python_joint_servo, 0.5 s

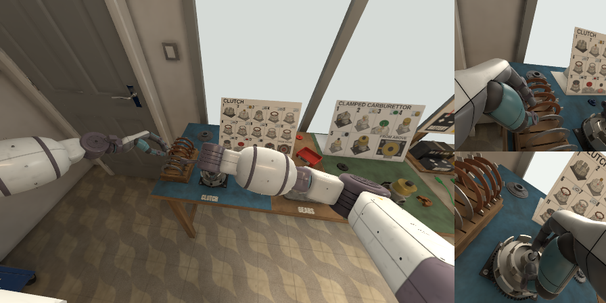R joints 76 20 -79 113 23 -96 84, 611 116 69, 0 3 -100, 100 -4 -1, 11, tips 24 36 133, 26 79 135, 9 55 80. L joints 68 81 -70 105 123 -18 6, 658 371 128, 6 -71 -70, -100 -4 -4, 13, tips 21 -42 154, 30 -75 154, 6 -75 154. Torso joints 498. Base. Head 6 46. Camera 185 9 647, 69 8 -72, 11 -99 0
right.servo_j([1.335, 0.354, -1.379, 1.969, 0.398, -1.671, 1.468])
right.gripper.move(0.011)
right.move_thumb(0.024, 0.036, 0.133)
right.move_index(0.026, 0.079, 0.135)
right.move_middle(0.009, 0.055, 0.080)
left.servo_j([1.189, 1.416, -1.228, 1.829, 2.141, -0.322, 0.099])
left.gripper.move(0.013)
left.move_thumb(0.021, -0.042, 0.154)
left.move_index(0.030, -0.075, 0.154)
left.move_middle(0.006, -0.075, 0.154)
torso.move(0.498)
base.move(0.000, 0.000, 0.000)
head.move(0.109, 0.799)

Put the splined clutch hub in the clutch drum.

right.servo_j([1.321, 0.355, -1.386, 1.957, 0.381, -1.654, 1.469])
right.gripper.move(0.000)
right.move_thumb(0.026, 0.053, 0.125)
right.move_index(0.029, 0.060, 0.126)
left.servo_j([1.189, 1.416, -1.228, 1.829, 2.142, -0.322, 0.098])
head.move(0.107, 0.799)
